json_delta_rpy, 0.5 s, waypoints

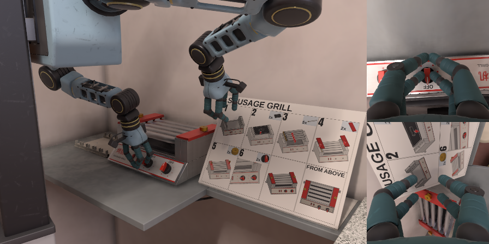R 452 -64 242, 51 23 -83, -82 -17 -55, 33, tips 19 -24 131, 19 25 131, -19 25 131, -19 -25 131. L 279 154 54, 24 9 -97, -20 98 5, 0, tips 19 8 131, 19 -5 131, -19 -12 130, -19 11 130. Base. Camera -187 -763 445, 56 79 -24, 82 -58 -1

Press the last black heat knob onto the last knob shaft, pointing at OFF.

{"right": {"position": {"x": 1.7, "y": 0.7, "z": -0.5}, "rotation": {"roll": -0.1, "pitch": 0.1, "yaw": 0.0}, "thumb": {"thumb_x": 0.0, "thumb_y": -0.1, "thumb_z": -0.3}, "index": {"index_x": 0.0, "index_y": 0.4, "index_z": -0.1}, "middle": {"middle_x": 0.0, "middle_y": -0.2, "middle_z": 0.0}, "ring": {"ring_x": 0.0, "ring_y": -0.7, "ring_z": -0.3}}, "left": {"position": {"x": -0.6, "y": 0.0, "z": 1.4}, "rotation": {"roll": -0.1, "pitch": 0.5, "yaw": -0.1}, "thumb": {"thumb_x": 0.0, "thumb_y": -1.3, "thumb_z": -1.1}, "index": {"index_x": 0.0, "index_y": 2.9, "index_z": -1.3}, "middle": {"middle_x": 0.0, "middle_y": 3.4, "middle_z": -1.1}, "ring": {"ring_x": 0.0, "ring_y": -4.1, "ring_z": -1.2}}, "base": {"forward": 0.2, "left": 0.1, "turn_left": 0.0}}
